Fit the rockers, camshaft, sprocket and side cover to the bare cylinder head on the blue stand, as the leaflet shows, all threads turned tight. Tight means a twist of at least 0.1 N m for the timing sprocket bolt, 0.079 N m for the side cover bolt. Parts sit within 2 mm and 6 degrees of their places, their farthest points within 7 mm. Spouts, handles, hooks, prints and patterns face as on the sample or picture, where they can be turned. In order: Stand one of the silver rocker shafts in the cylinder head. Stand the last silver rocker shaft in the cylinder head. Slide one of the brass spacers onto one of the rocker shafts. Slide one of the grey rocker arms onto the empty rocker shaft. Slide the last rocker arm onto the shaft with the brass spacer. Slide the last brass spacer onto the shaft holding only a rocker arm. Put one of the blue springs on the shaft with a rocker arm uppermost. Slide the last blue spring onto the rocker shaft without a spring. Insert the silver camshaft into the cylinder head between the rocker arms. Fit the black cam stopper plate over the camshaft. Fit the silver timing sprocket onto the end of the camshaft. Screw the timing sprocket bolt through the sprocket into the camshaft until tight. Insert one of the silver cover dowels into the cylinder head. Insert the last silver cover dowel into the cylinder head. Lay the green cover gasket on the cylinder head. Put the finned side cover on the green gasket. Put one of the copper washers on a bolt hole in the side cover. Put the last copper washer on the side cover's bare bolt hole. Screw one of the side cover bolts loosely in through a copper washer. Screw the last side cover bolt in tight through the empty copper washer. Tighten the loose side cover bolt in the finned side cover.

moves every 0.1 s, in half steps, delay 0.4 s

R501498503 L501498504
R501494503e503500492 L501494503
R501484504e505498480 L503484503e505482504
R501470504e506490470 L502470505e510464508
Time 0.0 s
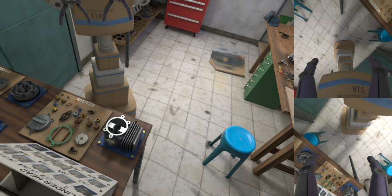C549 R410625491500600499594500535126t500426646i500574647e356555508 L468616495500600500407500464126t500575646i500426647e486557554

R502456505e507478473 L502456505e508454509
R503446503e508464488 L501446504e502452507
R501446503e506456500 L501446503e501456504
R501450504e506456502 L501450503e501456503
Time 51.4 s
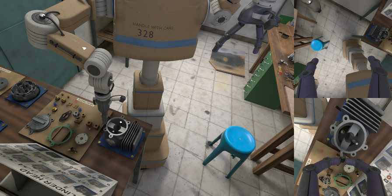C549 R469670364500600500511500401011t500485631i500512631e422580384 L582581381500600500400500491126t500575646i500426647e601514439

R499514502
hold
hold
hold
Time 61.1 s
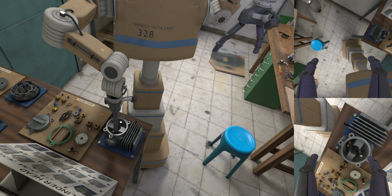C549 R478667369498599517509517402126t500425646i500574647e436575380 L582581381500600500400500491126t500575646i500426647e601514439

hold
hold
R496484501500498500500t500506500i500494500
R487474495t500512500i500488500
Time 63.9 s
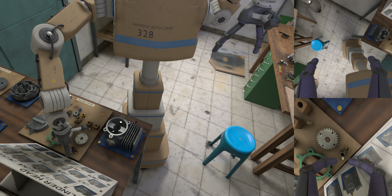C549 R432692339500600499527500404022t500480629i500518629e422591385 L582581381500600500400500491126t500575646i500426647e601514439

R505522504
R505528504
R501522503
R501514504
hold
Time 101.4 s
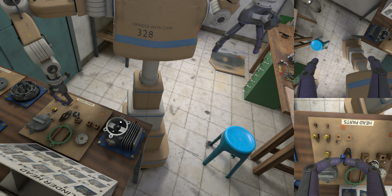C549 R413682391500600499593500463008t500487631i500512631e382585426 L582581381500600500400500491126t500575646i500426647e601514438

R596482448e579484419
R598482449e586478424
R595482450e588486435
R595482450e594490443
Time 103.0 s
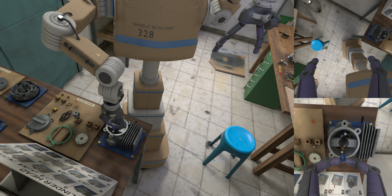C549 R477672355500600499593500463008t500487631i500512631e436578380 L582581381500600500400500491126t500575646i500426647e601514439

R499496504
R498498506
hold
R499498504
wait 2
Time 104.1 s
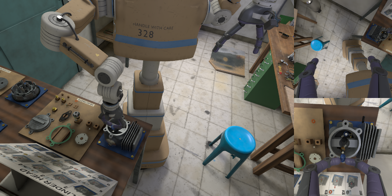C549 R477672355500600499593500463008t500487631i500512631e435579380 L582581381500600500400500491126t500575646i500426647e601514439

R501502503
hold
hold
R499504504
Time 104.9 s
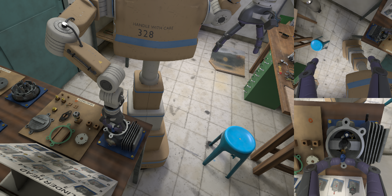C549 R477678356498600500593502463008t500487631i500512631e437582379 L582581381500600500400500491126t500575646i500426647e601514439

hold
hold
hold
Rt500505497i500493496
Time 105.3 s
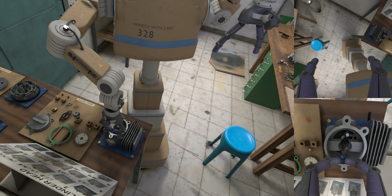C549 R477681355498600500593502463008t500487631i500512631e438585379 L582581381500600500400500491126t500575646i500426647e601514439

Rt500499500i500499500
Rt500498500i500502500
Rt500495500i500505500
Ri500506500
R499498502i500504500
Rt500500499
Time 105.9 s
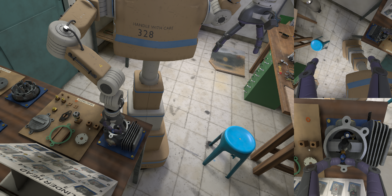C549 R477682356498600500593502463009t500486631i500512631e438585379 L582581381500600500400500491126t500575646i500426647e601514439

hold
R499490502
R499480502
R501468504
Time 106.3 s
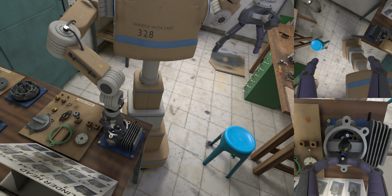C549 R477682356498600500593502463019t500482631i500517631e438585379 L582581381500600500400500491126t500575646i500426647e601514439

R502458505e500470500
R504458506
R506464506
R504476506
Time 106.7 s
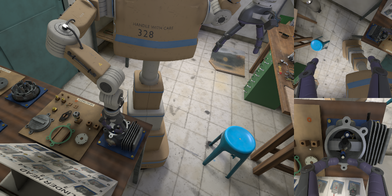C549 R477679356499600500593501463018t500482630i500517631e438584379 L582581381500600500400500491126t500575646i500426647e601514439

hold
hold
hold
Rt500498503i500502502
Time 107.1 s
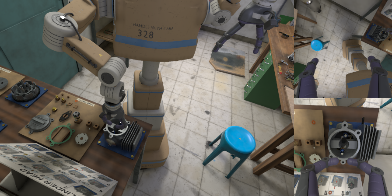C549 R478672356499600500593501463018t500482630i500517631e437578380 L582581381500600500400500491126t500575646i500426647e600514439

Rt500486512i500514511
Rt500468517i500534517
Rt500455512i500543513
Rt500463505i500538505
Rt500475498i500526498
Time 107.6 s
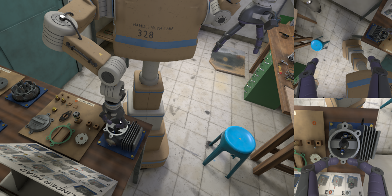C549 R478671356498600500593502463021t500481632i500519633e437578380 L582581381500600500400500491126t500575646i500426647e600514439

Rt500489498i500513498
hold
hold
R496482505500504500500t500512500i500488500
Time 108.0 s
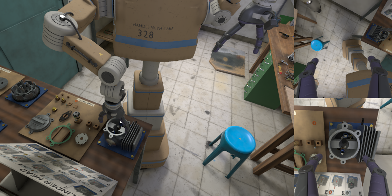C549 R478671356498600500593502463116t500433648i500565649e437578380 L582581381500600500400500491126t500575646i500426647e600514439

R487470508500510500500t500513500i500488500
R457480521498528499500t500511499i500490499
R426498536498546499500t500507499i500490499e431486521
R406508546500556500500t500505500i500489500
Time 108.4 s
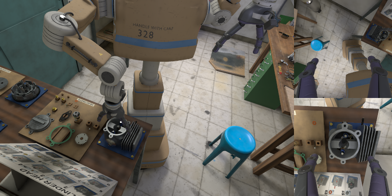C549 R478671356498600500593502463126t500426646i500573647e437578380 L582581381500600500400500491126t500575646i500426647e600514439

R403508547501558498500t500505500i500488500
R403510547501560498500t500506500i500488500
R403510547500560500500t500507500i500488500
R403510547500560500500t500508500i500488500
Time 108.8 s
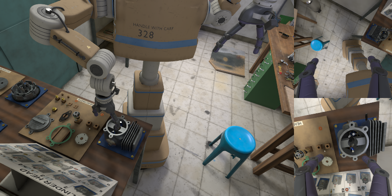C549 R467669361499600499581501441099t500442646i500557647e427575382 L582581381500600500400500491126t500575646i500426647e601514439

R405508548500560500500t500508500i500488500e424508567
R416510541500552500500t500508500i500495500
R436514531500542500500t500508500i500495500
R464522519499528502500t500508500i500496500
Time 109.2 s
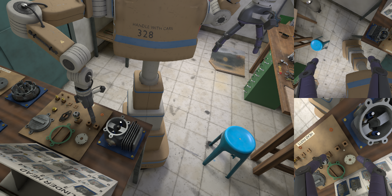C549 R446671371500600499548500412077t500449646i500542647e407577393 L582581381500600500400500491126t500575646i500426647e601514439

R487524508499516502500t500501500
R499514502t500505499i500489498
Rt500505500i500499500
R503498503500500500500i500502500
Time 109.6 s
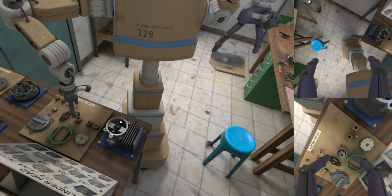C549 R429675378501600499514499401058t500460646i500534647e392580406 L582581381500600500400500491126t500575646i500426647e601514439

Rt500503501
Rt500502500
hold
hold
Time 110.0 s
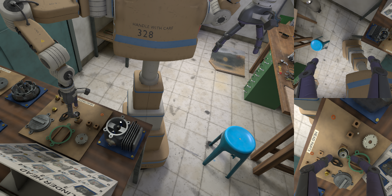C549 R429678378500600499510499400046t500466646i500528646e392582407 L582581381500600500400500491126t500575646i500426647e601514439

hold
R504496501
hold
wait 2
R501512503
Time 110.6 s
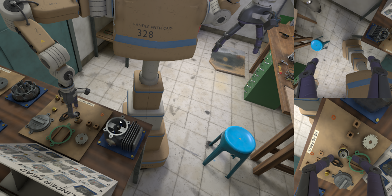C549 R429678378500600499510499400046t500468646i500531646e392582407 L582581381500600500400500491126t500575646i500426647e601514439

R504528501
R504532501
R501528503
R501516503
R501504503
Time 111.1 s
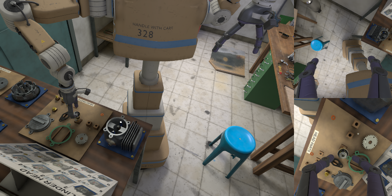C549 R429679378500600499510499400047t500468646i500531646e392582407 L582581381500600500400500491126t500575646i500426647e601514439

hold
hold
Rt500506500i500494500
Rt500503500i500496500
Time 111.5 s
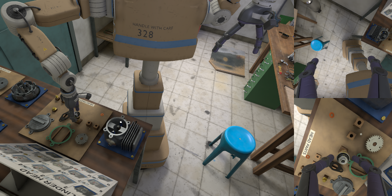C549 R429685378500600500510500400047t500468646i500531646e393585405 L582581381500600500400500491126t500575646i500426647e601514439

Rt500513497i500481495
Rt500505500i500495500
Rt500500501i500501501
Rt500510497i500485496
Rt500522491i500467485
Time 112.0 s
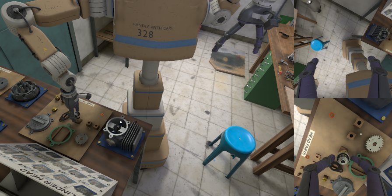C549 R429685378500600499510499400039t500472646i500528646e393585406 L582581381500600500400500491126t500575646i500426647e601514439

Rt500530486i500457476
Rt500528487i500460478
Rt500529487i500460478
Rt500528487i500461479
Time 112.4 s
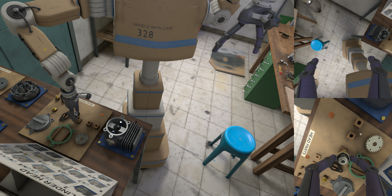C549 R429685378500600499510499400031t500476646i500523646e393585406 L582581381500600500400500491126t500575646i500426647e601514439

Rt500527488
Ri500462480
R501494503i500463481
R501480503t500526489
R508464501
R530452493
R556444485
R575442479
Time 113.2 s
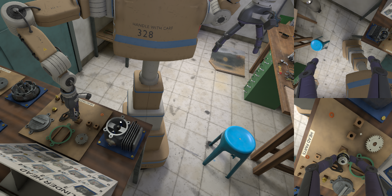C549 R429685378500600499510499400028t500477645i500522646e393585406 L582581381500600500400500491126t500575646i500426647e601514439

R585440474
R587444475
R586446477e573460449
R589452476e578452453
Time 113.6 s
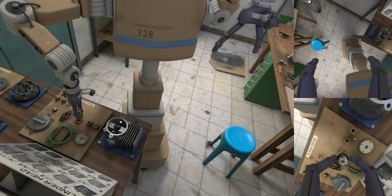C549 R437675376500600499510499400028t500477645i500522646e395582403 L582581381500600500400500491126t500575646i500426647e601514439

R594456473e590462455
R596466474e588478460
R594472473e588486467
R582482476e579494474
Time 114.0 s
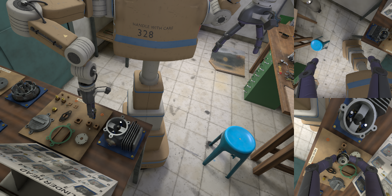C549 R455665370500600499509499400028t500477645i500522646e408575392 L582581381500600500400500491126t500575646i500426647e601514439

R563492482e563500482
R537508492
R511518499
R499514504
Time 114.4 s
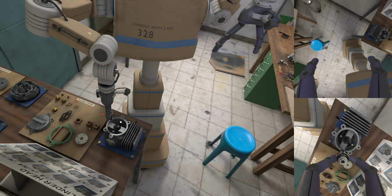C549 R474659364500600499509500400028t500477645i500522646e426569383 L582581381500600500400500491126t500575646i500426647e601514439

hold
R499496502
hold
R499498502
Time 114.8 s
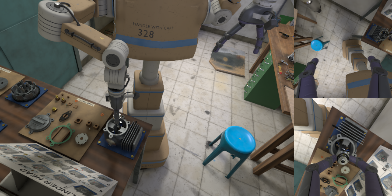C549 R481661362500600499509499400028t500477645i500522646e435570381 L582581381500600500400500491126t500575646i500426647e601514439

R499510502
R499526502
R499538502
R499548502
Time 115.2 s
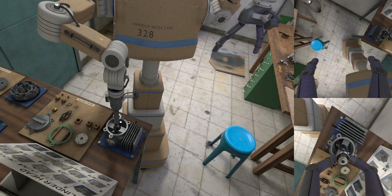C549 R481662362500600499510499400028t500477645i500522646e435571381 L582581381500600500400500491126t500575646i500426647e601514439

R501552503
R501550504
R499538502
R499528502
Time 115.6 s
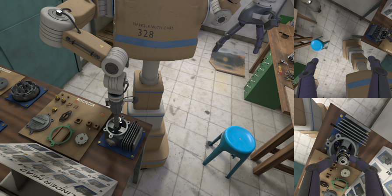C549 R481669362500600499509499400028t500477645i500522646e436575380 L582581381500600500400500491126t500575646i500426647e601514439

R499512504
hold
hold
hold
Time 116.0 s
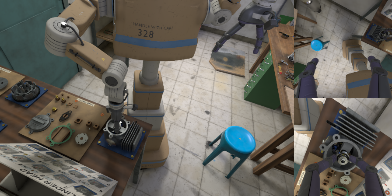C549 R481679362500600499509499400028t500477645i500522646e437582379 L582581381500600500400500491126t500575646i500426647e601514439

hold
hold
R499496502
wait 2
R499500502
R499504502
hold
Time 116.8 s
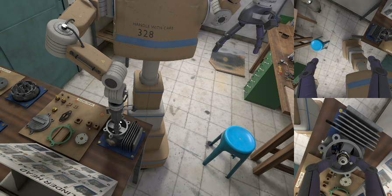C549 R480680362500600499510499400028t500477645i500522646e437584379 L582581381500600500400500491126t500575646i500426647e601514439

hold
hold
R499498504t500513496i500480493
Rt500499500i500499500
Rt500498500i500502500
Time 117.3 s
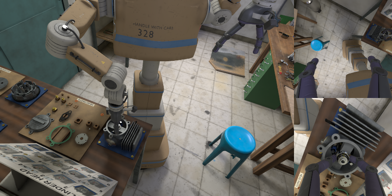C549 R480681362500600499510499400028t500477645i500522646e437585379 L582581381500600500400500491126t500575646i500426647e601514439

Rt500498500i500502500
hold
hold
R499490502e505490498
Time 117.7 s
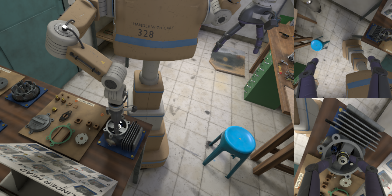C549 R480682362500600499510499400031t500475646i500523646e437585379 L582581381500600500400500491126t500575646i500426647e601514439

R499476502i500502500
R493464502i500502500
R480458504t500499500i500502500
R472460501i500502500
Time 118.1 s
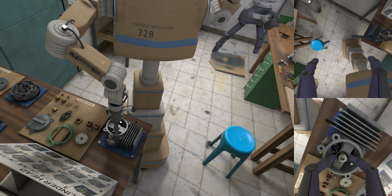C549 R480681362500600499509499400033t500474646i500523646e437585379 L582581381500600500400500491126t500575646i500426647e601514439

R472470501
R480482502
Rt500499500
hold
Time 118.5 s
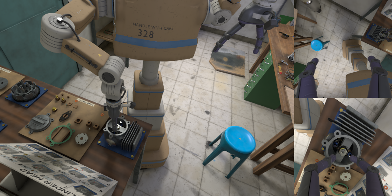C549 R477674362500600499509499400035t500474646i500526646e434580380 L582581381500600500400500491126t500575646i500426647e601514439

hold
R496484505500498500500t500494500i500506500
R489474507500492500500
R465486515500480500500
